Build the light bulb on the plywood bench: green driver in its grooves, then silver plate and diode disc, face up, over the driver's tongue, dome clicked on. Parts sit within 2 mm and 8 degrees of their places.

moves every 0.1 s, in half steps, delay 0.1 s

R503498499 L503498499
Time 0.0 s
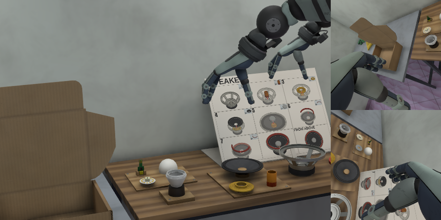C515 R589582649500600500404500529081t513490603i518589604m503590605r489590602e631512585 L535575552500600499596499471081t513510603i518411604m503411605r489410602e595515487

B503500503
B512501510
B523502518
B533504527
B541505534
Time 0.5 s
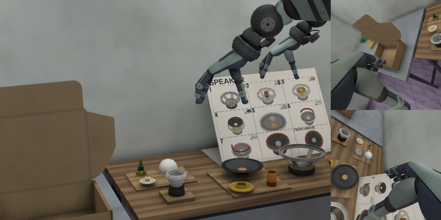C515 R579582647500600500403500525081t513490603i518589604m503590605r489590602e624512586 L529574549500600499597500475081t513510603i518411604m503411605r489410602e591515487

B547506538
B549506540
B548506540
B545506538
B540505533
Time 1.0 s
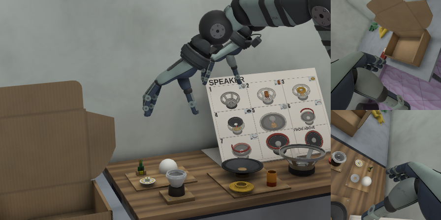C515 R535582636501600500401501510081t513490603i518589604m503590605r489590602e592512582 L500575531501600499599499490081t513510603i518411604m503411605r489410602e573515479

B532504527
B522502519
B511501509
hold
hold
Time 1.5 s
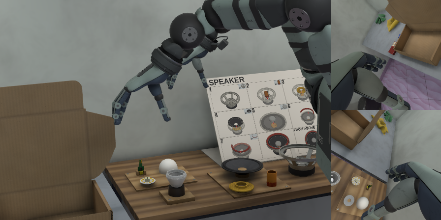C515 R514582628501600500400501503081t513490603i518589604m503590605r489590602e572512578 L487576521501600500600499497081t513510603i518411604m503411605r489410602e563515473

hold
hold
hold
hold
hold
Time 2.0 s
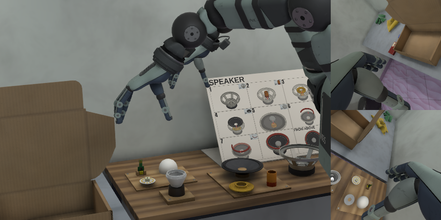C515 R515582628501600500400501503081t513490603i518589604m503590605r489590602e572512578 L488575521501600500600499497081t513510603i518411604m503411605r489410602e563515474

hold
L504498499
Ri499500500m500493500r500498500
Ri497500500m500474495r500479500
Ri496500500m501455478r501453487
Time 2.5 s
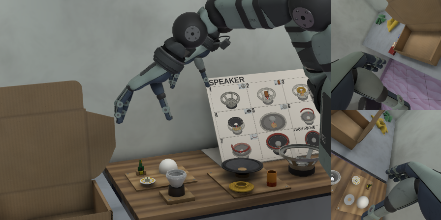C515 R516582628500600500400500503081t513490603i517589604m503586605r489588602e572512578 L488575521501600500600499497081t513510603i518411604m503411605r489410602e563515474

Ri496500500m502456461r502449465
Rm501473463r502466454
Rr501489468
Rr501498485
Rr500500495
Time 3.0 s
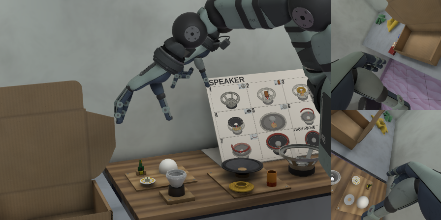C515 R516582628500600500400500503060t513489603i513588604m505537564r491534559e572512578 L488575521501600499600499497081t513510603i518411604m503411605r489410602e563515474

R498504499500502500500t500502501i500498501
R487518506500514500500t500505501i500494501
R475534513500526500500t500508501i500491501
R467544517500532500500t500511501i500490500
R462548519500536500500t500510501i500490500
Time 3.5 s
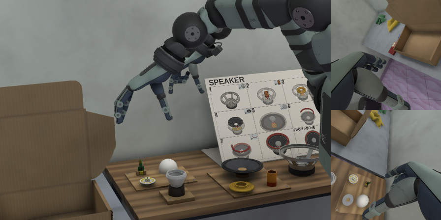C515 R511588630501600500401501516051t513494604i513580606m505537563r491534555e569514577 L488575521501600499600499497081t513510603i518411604m503411605r489410602e563515474

R462550519502536501500i500490500
R462550519502536501500t500505499i500489500e461530491
R464550520499538502500t500507499i500489500e472522503
R464550520499538502500t500508500i500489500e475518513
R464548520502536501500t500509500i500495500e474518517
